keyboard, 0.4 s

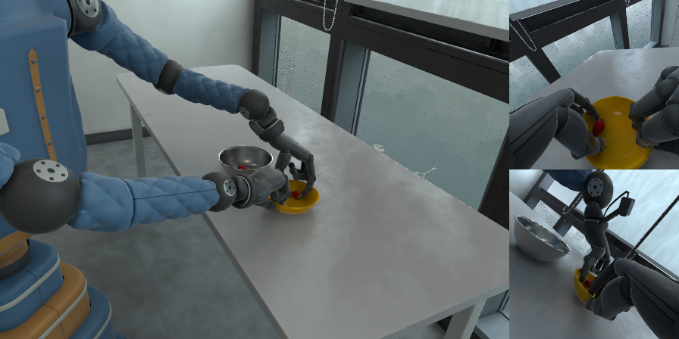R 67 504 779, 36 86 37, 58 -52 63, 0, tips 17 37 123, 24 53 125, 6 51 125, -13 42 57. L 119 511 849, 0 97 -26, -100 0 -2, 19, tips 17 -22 124, 26 -71 125, 6 -44 75, -13 -40 67. Camera 538, 2 48 88, 100 -5 0

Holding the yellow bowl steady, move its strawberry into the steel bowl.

L> a4 f3 w1
